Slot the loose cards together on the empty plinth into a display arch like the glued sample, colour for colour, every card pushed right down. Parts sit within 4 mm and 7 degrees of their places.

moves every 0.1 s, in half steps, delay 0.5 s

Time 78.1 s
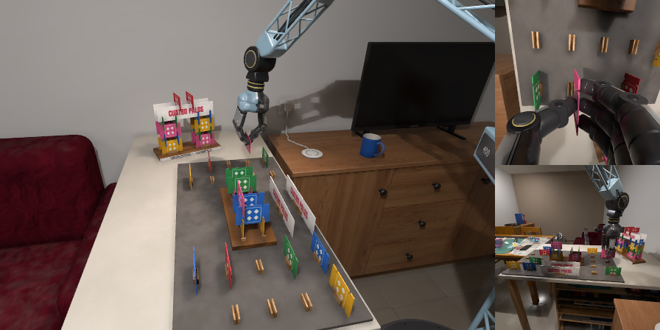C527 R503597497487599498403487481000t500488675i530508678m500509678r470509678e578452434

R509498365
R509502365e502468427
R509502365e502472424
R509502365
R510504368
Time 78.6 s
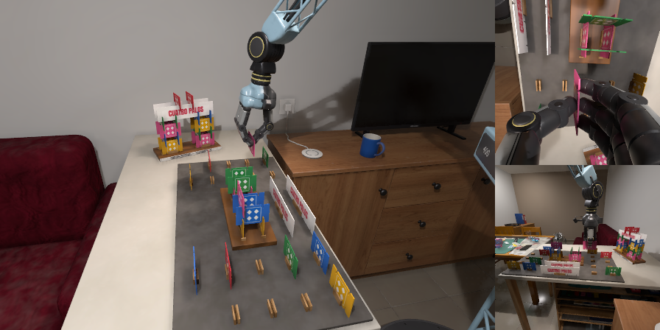C527 R505588465487599498403487480000t500488675i530508678m500509678r470509678e582437415

R510506375
R509508389
R507512415
R504514444498500499500
R500508472
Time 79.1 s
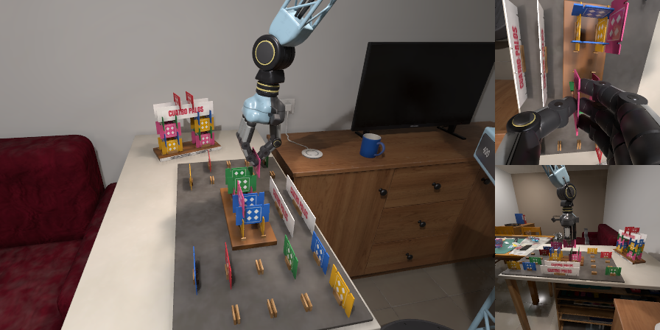C527 R508588431488599498403487481000t500488675i530508678m500509678r470509678e583429397

hold
hold
hold
hold
R502506501500502500500
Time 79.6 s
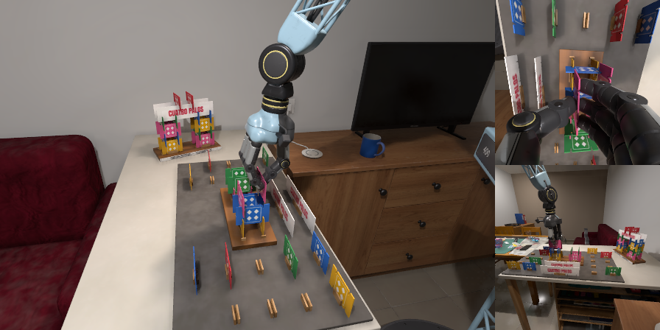C527 R510591409488599497403488481000t500488675i530508678m500509678r470509678e583428388

R502510501500504500500
R502514501
R500516500
R500522500
R500524500
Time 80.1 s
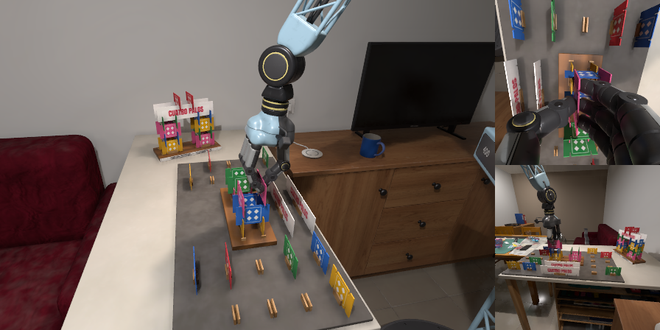C527 R510591408488599497403488481000t500488675i530508678m500509678r470509678e583428388

R500524500
R500520500
R502512501502500501500
hold
hold
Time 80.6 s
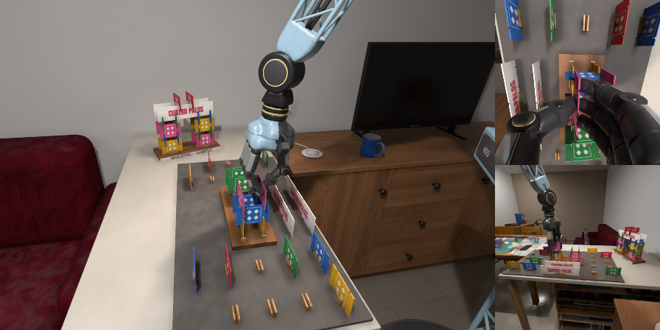C527 R510595408488599497402488482000t500488675i530508678m500509678r470509678e580430389

R500502500
hold
Rt500505498i500497499m500497499r500496499
Rt500501500i500499500m500499500r500499500
Rt500499500i500501500m500501500r500501500
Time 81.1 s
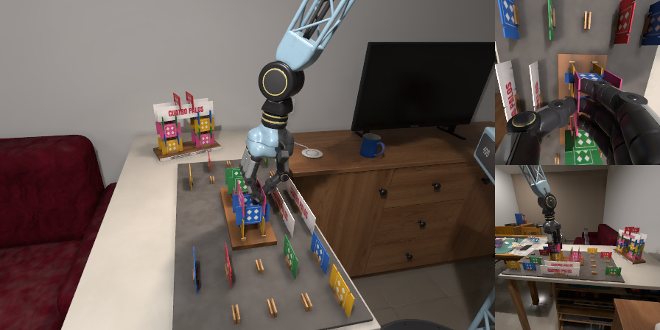C527 R510598408488599498402487482000t500488675i530508678m500509678r470509678e578432389

hold
Rt500499500i500501500m500501500r500501500
Rt500499500i500501500m500502500r500502500
Rt500495500i500505500m500505500r500505500
R500500500t500491500i500509500m500508500r500507500
Rt500493500
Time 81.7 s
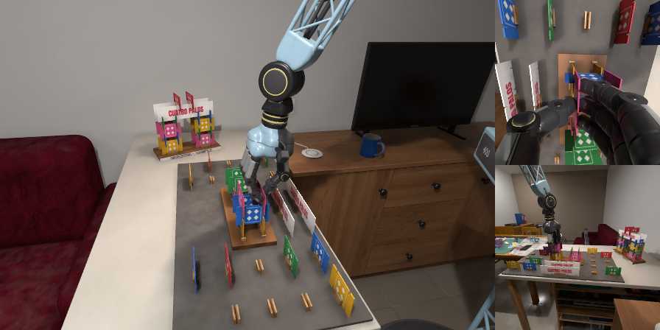C527 R510598408488599498402487482000t500487676i530509678m500509678r470510678e578432389

Rt500497500
hold
hold
R500484500
R500458500
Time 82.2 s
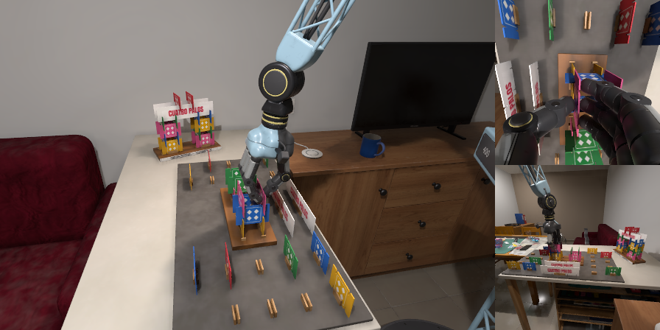C527 R510599408488599498402488482008t500483676i530514678m500514678r470515678e578432389

R508438491
R521438473
R539460447
R558492420
R571518403
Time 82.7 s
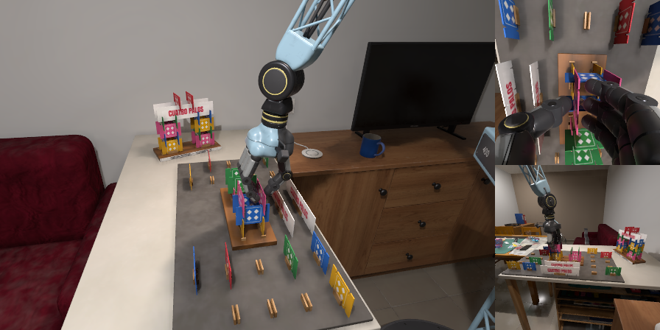C527 R510595408488599498402488482016t500479676i530519679m500518679r470518678e580430388

R574532397
R574540397
R573544399498498499500
R573546399
R574548402
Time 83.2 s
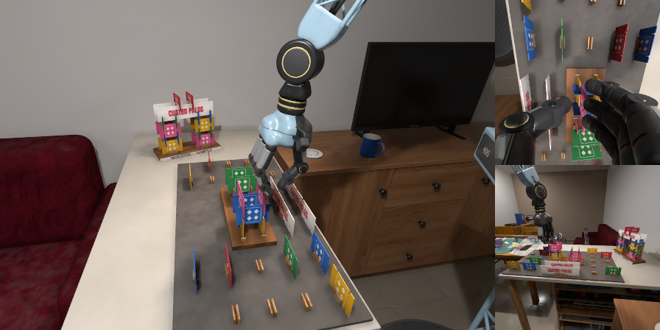C527 R521588393487599498402487482016t500479676i530519679m500519679r470518678e591422379

R568552408
R560556417498498499500
R547554435
R531546460
R517530480
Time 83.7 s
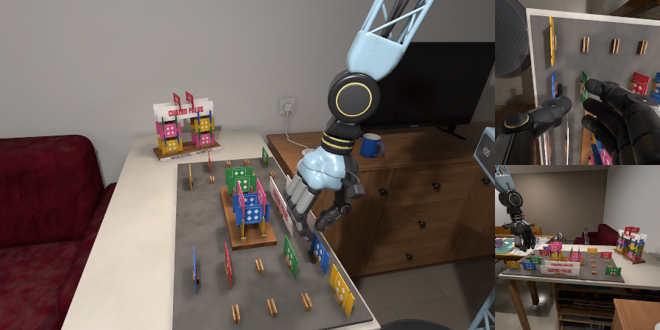C527 R540599368488599498403487482016t500479676i530519679m500518679r470518678e590422368

R506514494
hold
R500500500
hold
hold
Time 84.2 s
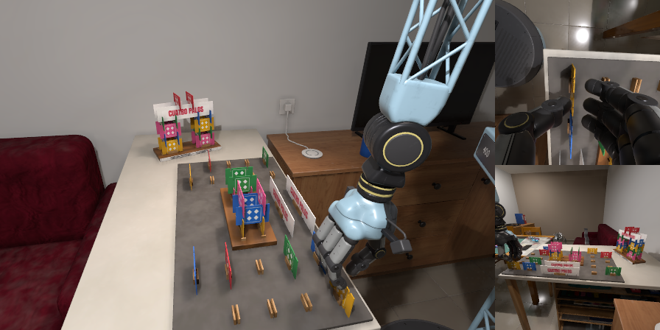C527 R550611354488599497403488481016t500479676i530519679m500518679r470518678e583428361

hold
R500518500t500504500i500495500m500495500r500496500
R500536500t500505500i500494500m500494500r500494500
R499542502t500505500i500494500m500494500r500494500
R499532502t500505500i500494500m500494500r500494500
R502518501t500505500i500494500m500494500r500494500
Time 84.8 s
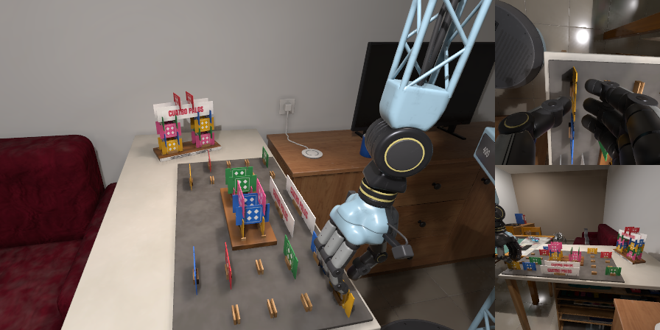C527 R551612353488599497403488481016t500479676i530519679m500518679r470518678e581429361

Rt500505500i500494500m500494500r500495500
R500502500t500505500i500496499m500496499
R500496500t500504498r500497498
R500470500t500508496i500496497m500495497r500495497
R498440503t500511494i500494497m500493497r500493497
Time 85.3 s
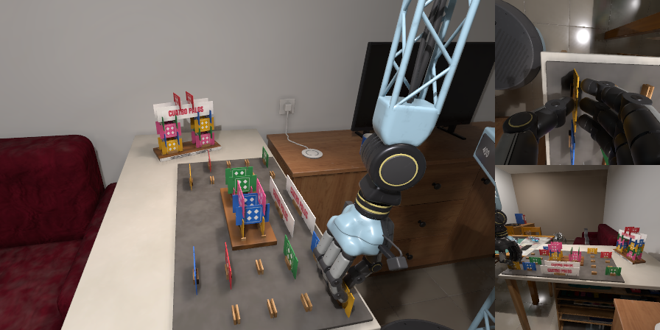C527 R551619354488599497403488481003t500485676i530511679m500511679r470511679e573436362

R493410512m500494497r500494497
R485396524t500511495i500493497m500493497r500493497
R469394544e603432497
R456402565r500494498e584448509
R442418584e554466526
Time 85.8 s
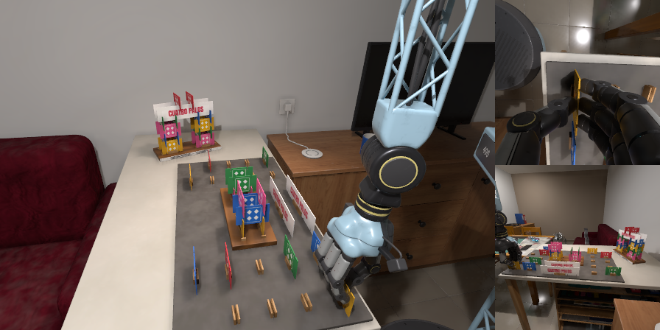C527 R550616354488599497403488481000t500487676i530509678m500508678r470508678e578431362

R433434599e528482538
R427450608
R426462610
R424474613
R424482613
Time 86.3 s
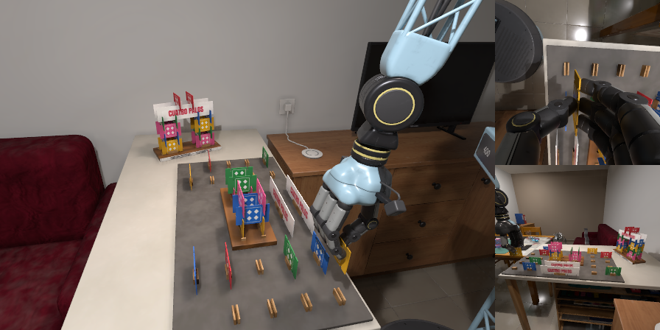C527 R544591364488599497403487481000t500488676i530508678m500508678r470508678e600416365

R424488613
R424492613
R424496613
R424500613
R424506613
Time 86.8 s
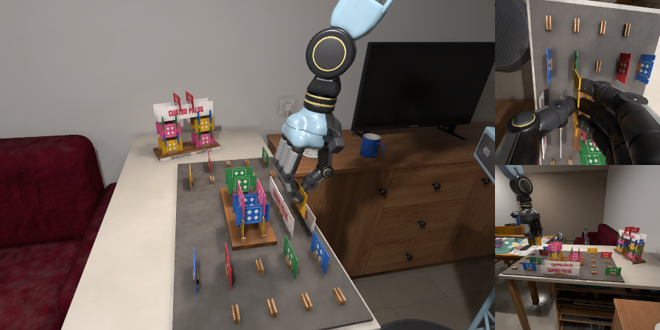C527 R525581391489599497403488481000t500488676i530508678m500508678r470508678e597418377

R425514611
R430526605502500501500e440558548
R437540593
R456546565
R477546538
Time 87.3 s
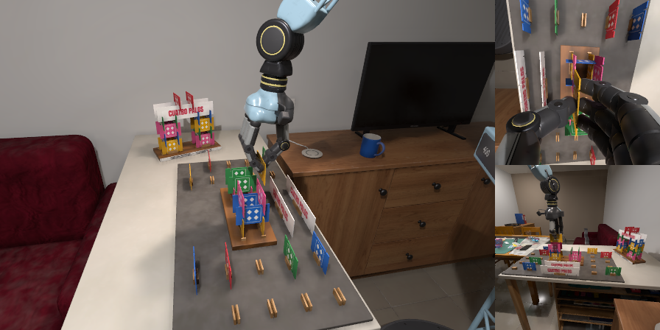C527 R505580419489599496403488481000t500488676i530508678m500508678r470508678e584427391

R492530514
hold
hold
R501500498
hold
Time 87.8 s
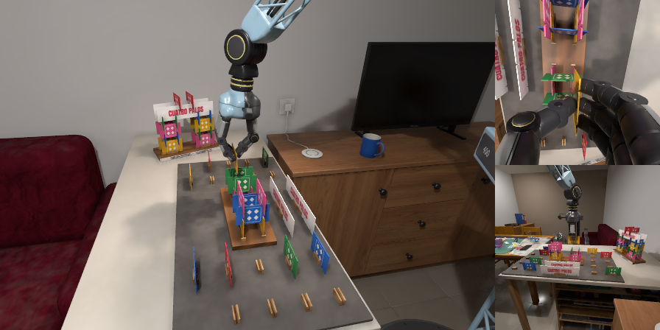C527 R490588442489599496402489481000t500488676i530508678m500508678r470508678e571441402

Ri500494498
hold
R500502500
R498508499501500503500
R498514499
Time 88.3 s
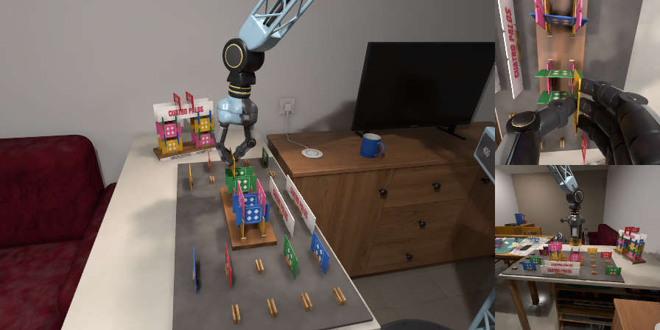C527 R490591443488599497403488481000t500488676i530508678m500508678r470508678e571442402

R500518500
R500520500
R500524500
R500524500
R500522500
R500514500
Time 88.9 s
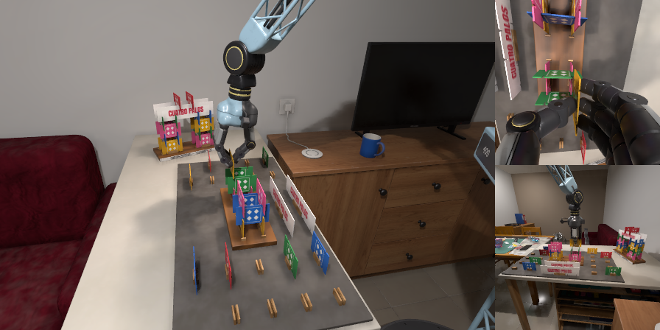C527 R489593442487599497403487481000t500488676i530508678m500508678r470508678e570442403

hold
hold
hold
Rt500507497i500496498m500496498r500496498
Rt500502500i500499500m500499500r500499500
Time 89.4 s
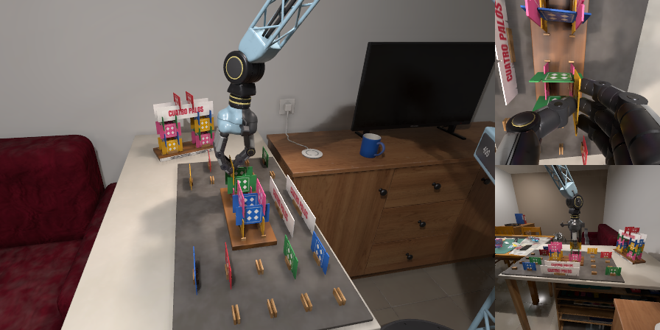C527 R489599442487599497403487481000t500488675i530508678m500508678r470508678e568445404

Rt500499500i500501500m500501500r500501500
hold
Rt500499500i500501500m500501500r500501500
Rt500499500i500501500m500501500r500501500
Rt500496500i500504500m500504500r500504500
Rt500492500i500508500m500508500r500509500
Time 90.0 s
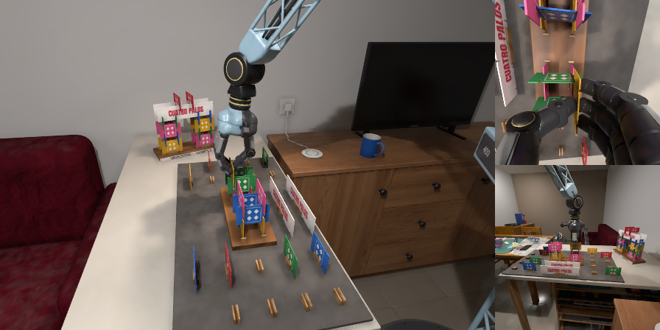C527 R489599442487599497403487481000t500487676i530509678m500509679r470509679e568445404

Rm500508500
Rt500496500
Rt500499500
hold
R500492500
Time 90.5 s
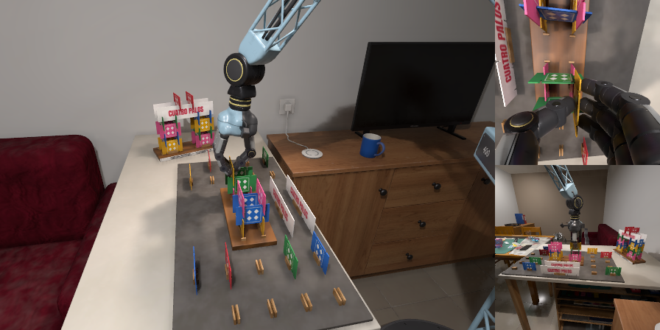C527 R489599442487599497403487481007t500483676i530513678m500513678r470513679e568446404

R500468500
R498442503
R489426510
R470436522
R442474542
R419514561
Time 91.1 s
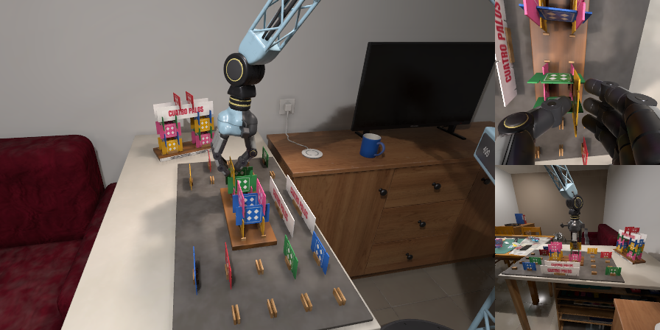C527 R489598442487599497403487481016t500479676i530518679m500519679r470519679e569444404

R409548569e432594538
R410562567500500500500
R413568562
R419570561
R426572556
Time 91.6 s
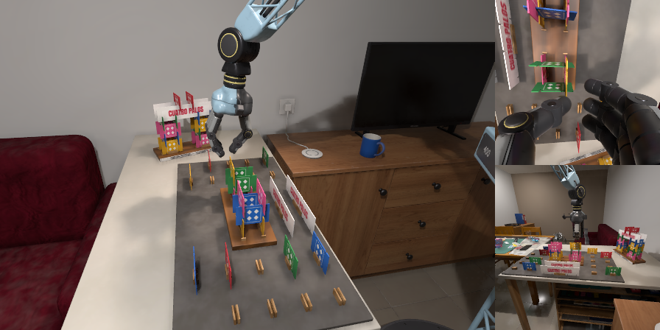C527 R481585448487599497403487481017t500479676i530518679m500519679r470519679e567446406

R440570545502500501500
R461560530
R478546517501500503500
R493522508
R499508502
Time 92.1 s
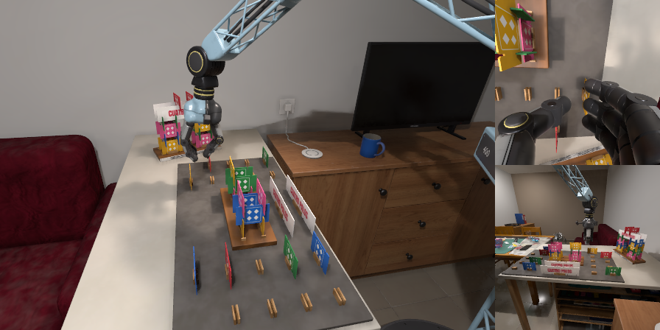C527 R462599463489599497403488481017t500479676i530518679m500519679r470519679e554469414

hold
hold
R500502500t500501500i500498500m500498500r500498500
R500518500t500504500i500495500m500495500r500495500
R500534500t500506500i500494500m500494500r500494500
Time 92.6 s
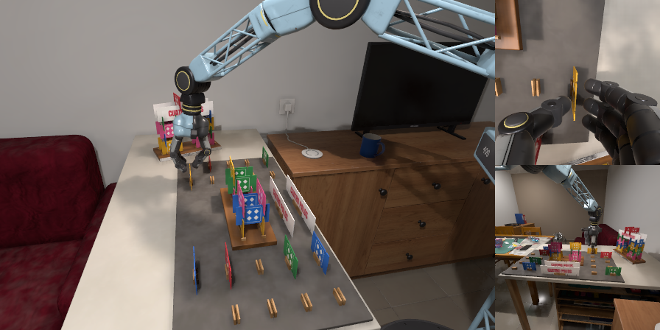C527 R452612470488599497403488481017t500479676i530518679m500519679r470519679e548488419

R500540500i500494500m500494500r500493500
R500532500t500505499i500494499m500494499r500493499
R501518498t500505499i500494499m500494499r500493499
R500510500t500505500m500495500
Rt500500501i500499500m500499500r500499500
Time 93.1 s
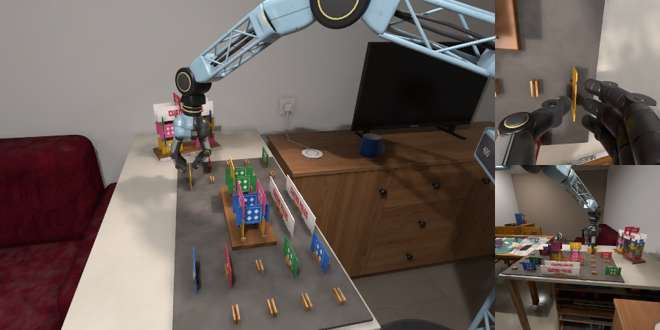C527 R452615470488599497403488481012t500481676i530515679m500516679r470516679e547490420

R502498501t500504498i500498499m500499499r500498499
R502472501t500508496i500496498m500497498r500496498
R503440499t500511494i500495497m500495497r500494497
R516404493t500510495i500495498
R534390483t500511496i500494498m500495498r500494498e526404469
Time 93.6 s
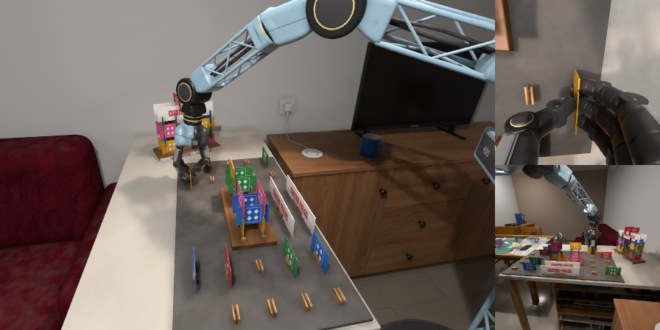C527 R452620470488599497403487481000t500486676i530509678m500509679r470508678e547492420

R553388474e534386455
R568400464
R583416459
R594428457
R603438450
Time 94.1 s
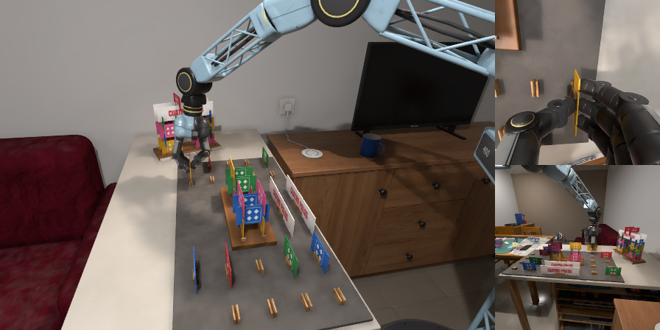C527 R454607469487599497403487481000t500487675i530508678m500508677r470507678e551479417

R608446446
R612464446
R612484446e564428464
R596522453
R571554464
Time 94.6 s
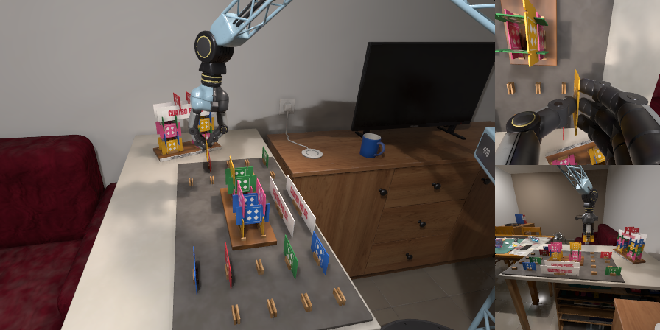C527 R471586461487599498403487481000t500488676i530508678m500508678r470508678e562454409

R540568480
R517558492
R505534496
hold
hold
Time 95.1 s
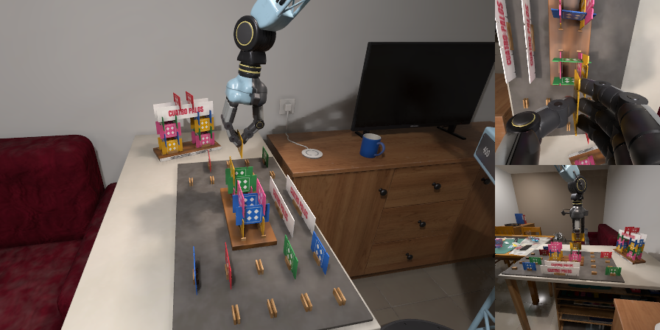C527 R499581447487599498403487480000t500488676i530508678m500508678r470508678e579434401

hold
hold
R500502500501500498500
R500506500
R499512497
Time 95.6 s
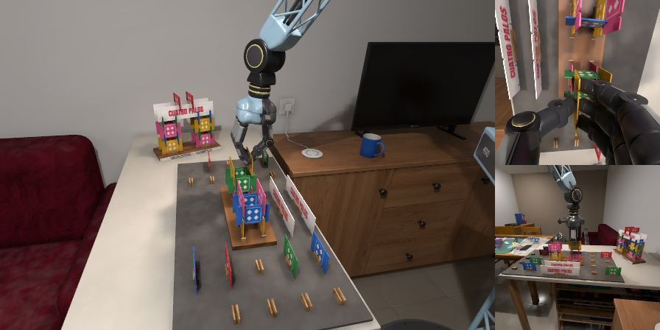C527 R503591445488599497403488481000t500488676i530508678m500508678r470508678e577436403

R500518500
R502522501
R502522501
R501522498
R500520500
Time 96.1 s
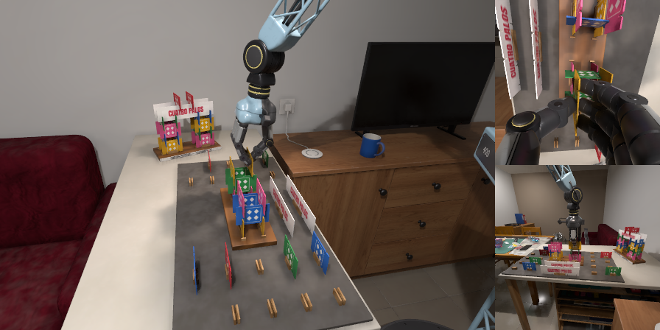C527 R503592445489599498403488481000t500488676i530508678m500508678r470508678e576437403

R500514500
hold
hold
hold
hold
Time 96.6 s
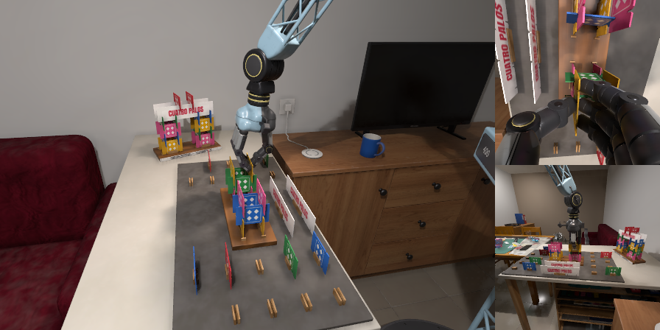C527 R503598445489599498403489481000t500488676i530508678m500508678r470508678e573440405

Rt500505498i500497499m500497499r500497499
Rt500501500i500499500m500499500r500499500
Rt500499500i500501500m500501500r500501500
hold
Rt500499500i500501500m500501500r500501500
Rt500499500i500501500m500502500r500501500
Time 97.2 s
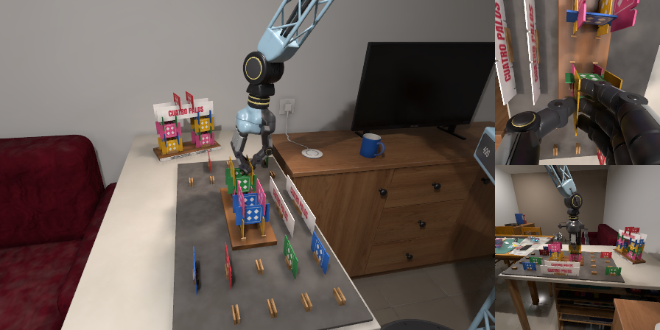C527 R503598445489599498403488481000t500488676i530508678m500508678r470508678e573440405

Rt500495500i500505500m500505500r500505500
Rt500491500i500508500m500508500r500509500
Rt500493500
Rt500497500i500505500
hold
Rm500501500
R500484500
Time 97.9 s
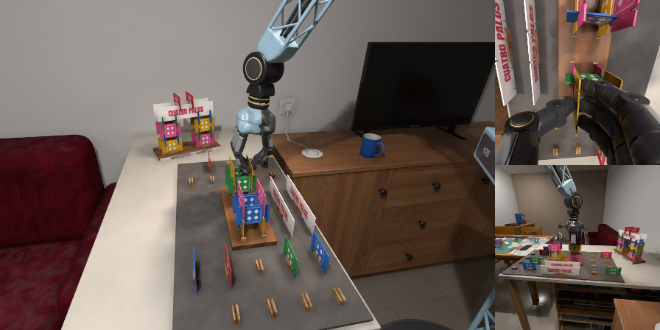C527 R503598445489599498403488481003t500485676i530511678m500511678r470511678e573440405

R500458500
R503438511
R511438532
R518462567e518490520
R525494597
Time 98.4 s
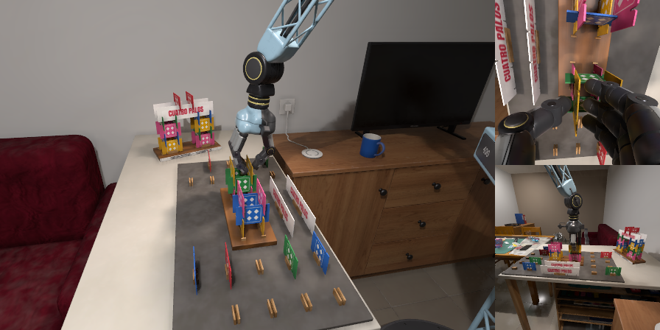C527 R503598445489599498403488481016t500479676i530518678m500518678r470519679e573440405

R530520616
R535534624
R535540624
R534544621
R532546620
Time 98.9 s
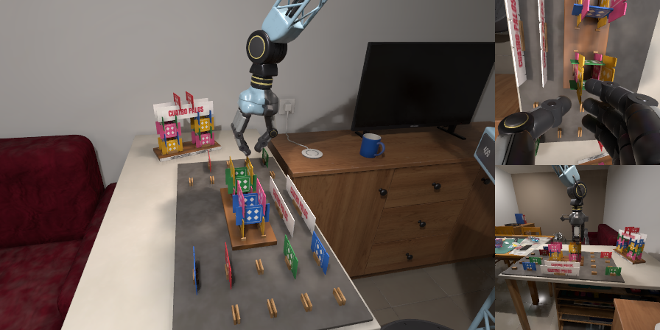C527 R506587457488599498403488480016t500479676i530519678m500518678r470519679e579436407

R533550618e500556577
R531554610e499560574
R527558598e500562570
R522554576e502554558
R515546549e499542539
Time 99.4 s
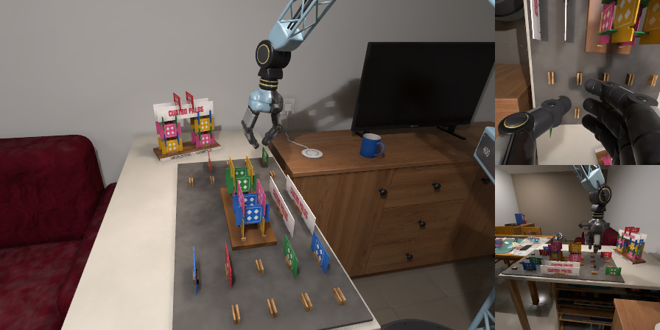C527 R514597488489599497403489480016t500479676i530519678m500518678r470519679e579447429

R507530523e498524522
Re498510508
hold
R500500500
hold
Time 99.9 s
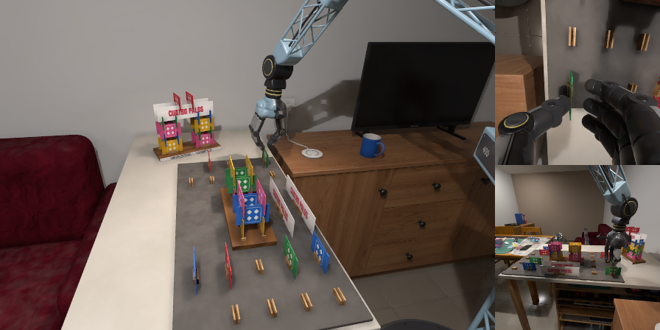C527 R520611510489599497403488481016t500479676i530519678m500518678r470519679e579461444

R500500500
hold
R500508500499500502500t500504500i500496500m500497500r500495500
R500528500t500506500i500495500m500495500r500494500
R502540501i500495500r500494500
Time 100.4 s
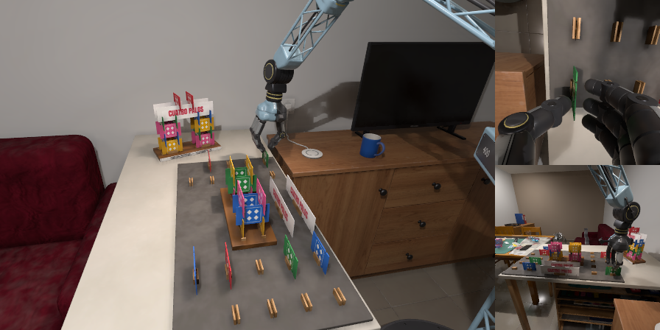C527 R521612511488599497403488481016t500479676i530519678m500518678r470519679e578462445

R501536498t500506500i500495500m500495500r500493499
R501524498t500506500i500495500m500495500r500494499
R500514500t500506500i500495500m500495500r500495500
Rt500502500i500495500m500495500r500497500
Rt500503498i500498499m500499499r500498499
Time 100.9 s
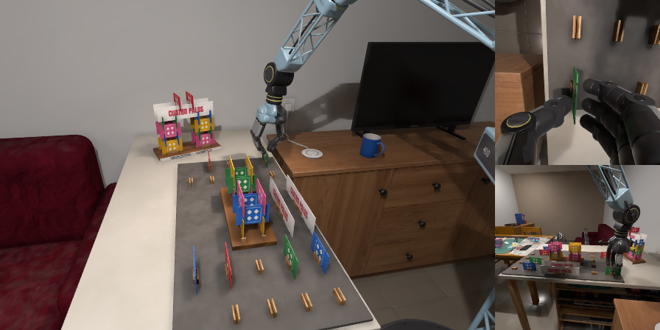C527 R521617511488599497403487481008t500483676i530514678m500515678r470514679e578465447

R499486497t500507496i500497498m500498498r500496498
R499456497t500512494i500495497m500497498r500494497
R499418490500496500500m500496498
R497388477500490500500t500511495e521428457
R494384452498478499500e523420446
